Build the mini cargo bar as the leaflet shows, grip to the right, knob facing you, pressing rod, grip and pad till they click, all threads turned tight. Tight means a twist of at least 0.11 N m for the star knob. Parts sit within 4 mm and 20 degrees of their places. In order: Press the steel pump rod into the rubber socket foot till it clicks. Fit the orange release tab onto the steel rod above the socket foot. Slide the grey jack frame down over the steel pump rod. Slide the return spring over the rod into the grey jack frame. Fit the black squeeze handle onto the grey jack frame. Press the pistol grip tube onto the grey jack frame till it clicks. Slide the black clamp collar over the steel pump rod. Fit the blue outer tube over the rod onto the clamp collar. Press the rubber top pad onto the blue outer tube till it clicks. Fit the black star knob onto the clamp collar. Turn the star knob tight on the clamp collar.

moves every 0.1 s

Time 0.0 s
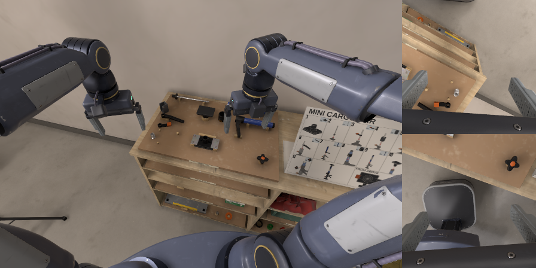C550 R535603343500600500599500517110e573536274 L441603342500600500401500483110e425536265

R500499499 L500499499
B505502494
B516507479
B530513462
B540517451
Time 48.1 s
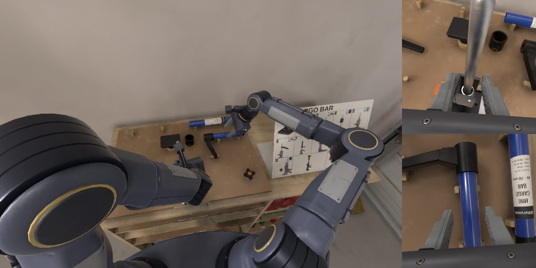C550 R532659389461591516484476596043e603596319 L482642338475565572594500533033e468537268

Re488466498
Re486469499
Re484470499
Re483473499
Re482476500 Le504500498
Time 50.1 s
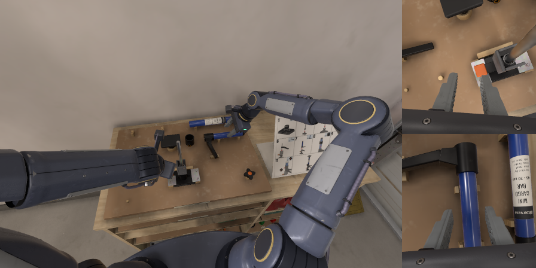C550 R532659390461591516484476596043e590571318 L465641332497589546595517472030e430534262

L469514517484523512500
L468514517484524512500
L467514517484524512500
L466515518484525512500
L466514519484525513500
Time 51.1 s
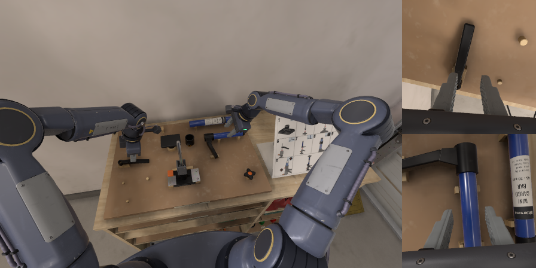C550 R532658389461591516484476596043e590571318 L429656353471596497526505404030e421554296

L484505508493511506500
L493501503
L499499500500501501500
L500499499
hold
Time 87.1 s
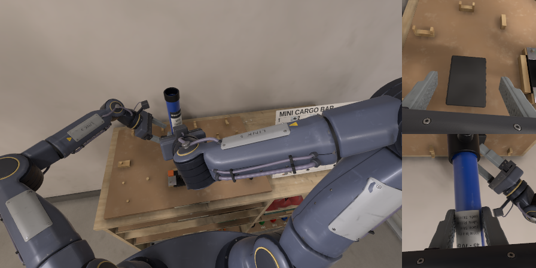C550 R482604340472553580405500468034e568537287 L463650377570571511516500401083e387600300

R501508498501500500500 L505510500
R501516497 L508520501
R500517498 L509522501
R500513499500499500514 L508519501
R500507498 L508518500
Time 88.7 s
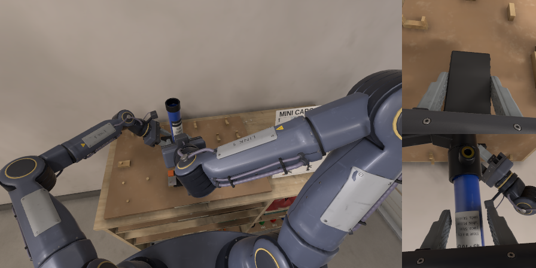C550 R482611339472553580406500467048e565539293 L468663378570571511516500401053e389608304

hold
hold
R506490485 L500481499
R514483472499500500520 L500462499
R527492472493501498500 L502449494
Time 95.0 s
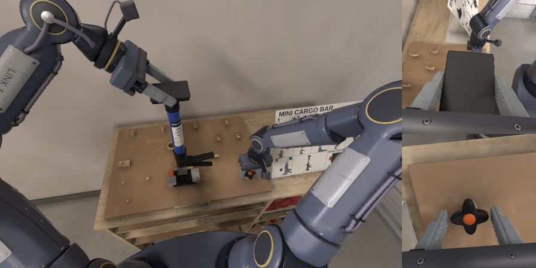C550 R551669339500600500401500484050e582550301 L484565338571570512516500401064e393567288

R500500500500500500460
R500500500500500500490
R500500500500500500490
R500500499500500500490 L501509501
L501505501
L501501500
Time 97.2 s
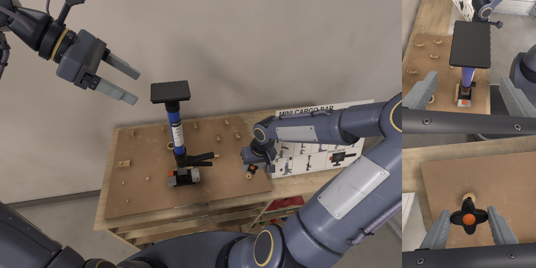C550 R551658338500600500401500484049e582544292 L463561334570570512516501401083e387569280

L455530491
L460528492
L467523493
L475518494
L487509497
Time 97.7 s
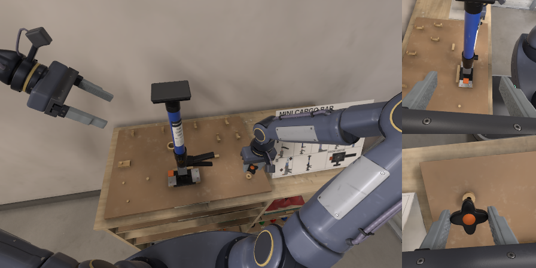C550 R551658338500600500401500484049e582544292 L444574331570570512516500401083e375581271

hold
L501500499
hold
B499500500
B492500500
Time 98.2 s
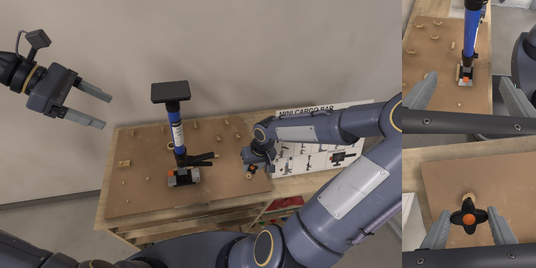C550 R551658338500600500401500484049e582544291 L444574331570570511516500401083e374582270

B478500500
R501498497501500501500 B464500500
B453500500
B445500500
R500500499 B443500500
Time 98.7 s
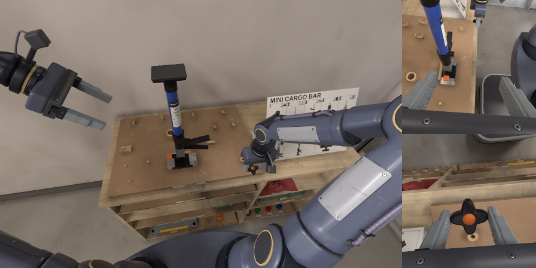C550 R551658338500600500401500484049e581544294 L444574330570571512516500401083e374582273

B447500500
B456500500
B466500500
B479500500
hold
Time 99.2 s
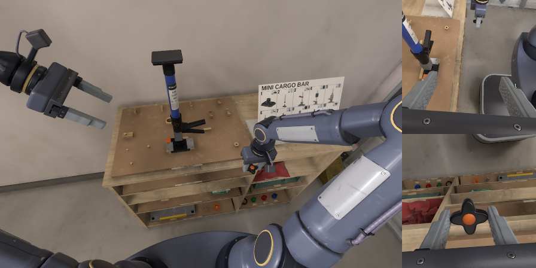C550 R551658339500600501401500484049e582544293 L444574331570570512516501401083e374582272

hold
hold
hold
hold
R491494497506491499500
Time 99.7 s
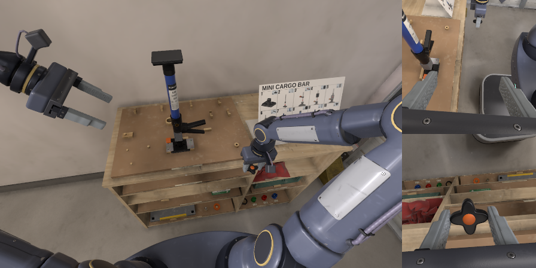C550 R551658338500600501402500483049e582544291 L444574331570571512516500401083e374582270

R481490496513481498500
R473486495518475498500
R469484495520472497500
R467484496520471496500
R467484498520471494500
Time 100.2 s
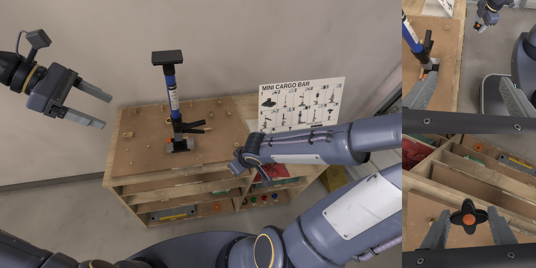C550 R535650337498594535423521440049e577538281 L444574331570571512516500401083e374582270

R467484500521472491500
R468485502521474490500
R466485505522474487500
R465485507523475485500
R465485509523477484500
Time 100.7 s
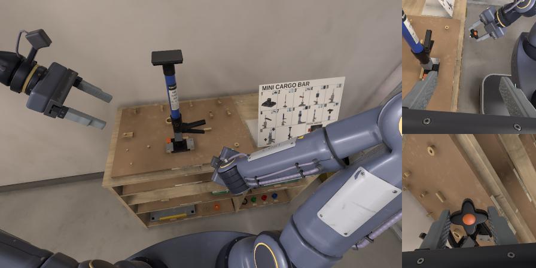C550 R516642339493573568467562429049e571538288 L444574331570571512516500401083e374582271

R465485511523478482500
R465485513524480480500
R466486514524483479500
R468488516524485478500
R470490518524487477500e451521530
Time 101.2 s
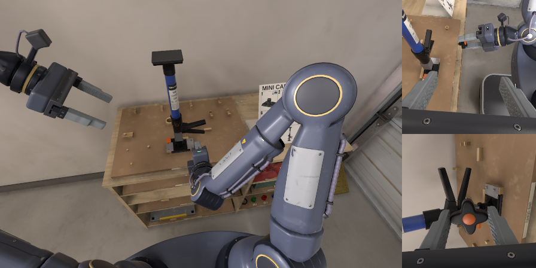C550 R497635348488541590520590462049e549546309 L444574331570571512516500401083e375582270

R473491521524489475500e451522524
R476493523524492475500e452521517
R479494522523494477500e455519510
R483496520520495479500e455513498
R487496516516496482500e459507489
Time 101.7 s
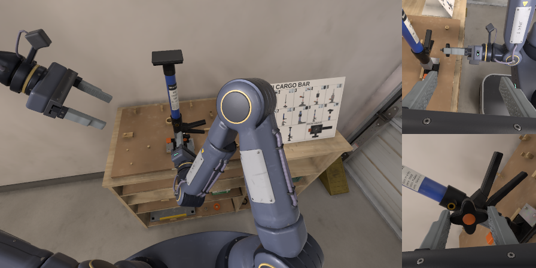C550 R485632359486509599558581500049e523556316 L444574331570570512516500401083e375582270

R490497512512497487500e468505489
R496498506507499493500e482504494
Re494502498
hold
hold
hold
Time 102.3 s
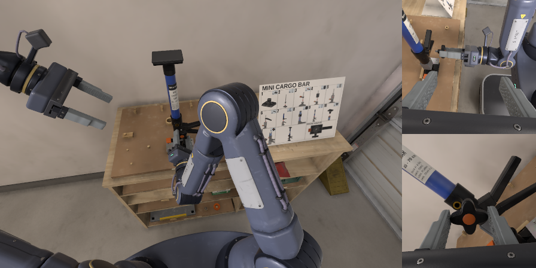C550 R483631362485499599568573511049e514557313 L444574331570570512516500401083e375582270

hold
R501500500
R502500500
hold
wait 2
R498496500501500491500e491493486
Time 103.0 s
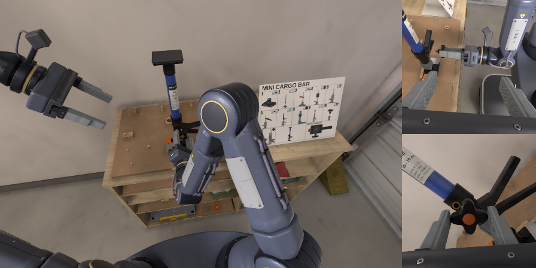C550 R483631362485500599568573511049e514557313 L444574331570570512516500401083e375582270

R496494501503500483500e481488472
R494492501504500479500e477488466
R494493502503500479500e478490467
R496493502503500481500e482493470
R497495501502501485500e485496476
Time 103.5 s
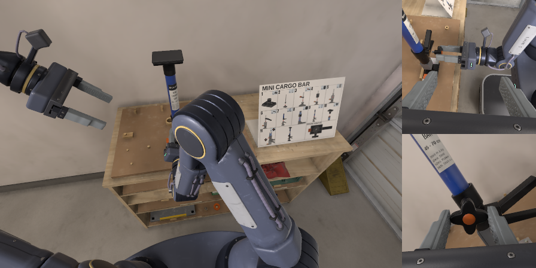C550 R479628364484499599589543515049e503552297 L444574331570570512516500401083e375582270

R499497502501501492500e490499484
R500498502e493500491
R500499503e494501494
R501499504e494502495
R501500504e495502496
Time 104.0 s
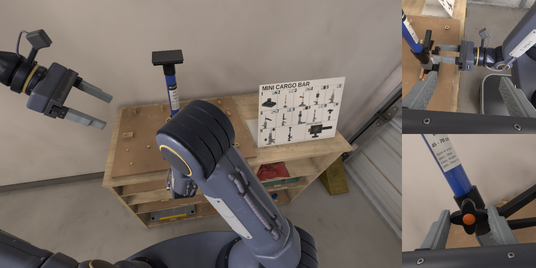C550 R479628366485500599592536514049e499552291 L444574331570570512516500401083e375582270

R500499505e495502496
hold
hold
hold
hold
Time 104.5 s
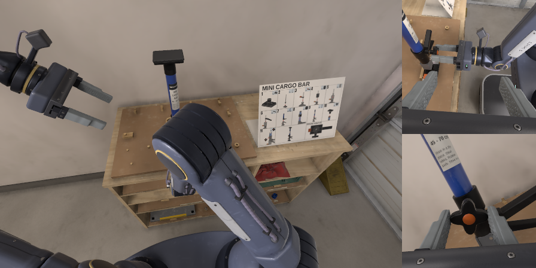C550 R478628367485501599592536514049e498552290 L444574331570570512516500401083e375582270

R501499499497500525500
R501499499493500550500
R502499500492500558500
R501499500492500558500e521502527
R501499500492500557500
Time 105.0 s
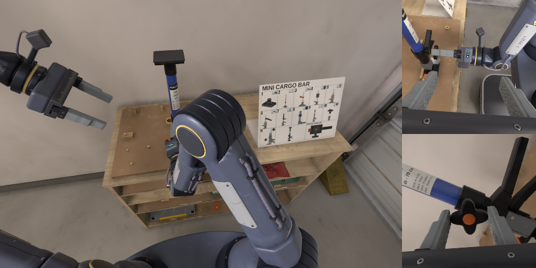C550 R478628367485500599546589507049e506552300 L444574331570570512516500401083e375582270

R501499500491499557500
R501499500491500558500e521505525
R501499499491500558500
R501499499492500559500
R501500499491500559500e521512524
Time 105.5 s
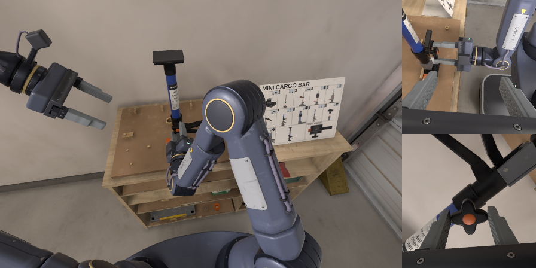C550 R478628367485500599433574489049e517555313 L444574331570570512516500401083e375582270

R501499500491500558500
R501499500491500558500
R501500499491500558500e521517523
R500500499491500559500
R501499500491500558500e509509510
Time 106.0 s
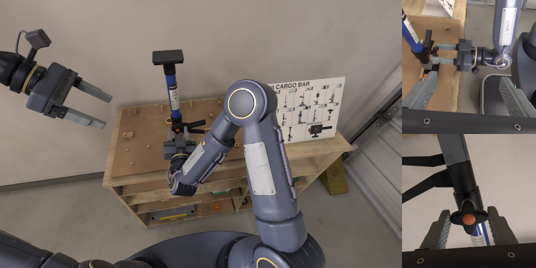C550 R478628367484500599405471485049e529563325 L444574331570570512516500401083e375582270

R501499499491500559500e502502502
R501499499491500557500e499499499
R500499499491500558500e500500500
R501499499491500558500e499499499
R501499499491500558500e500500500
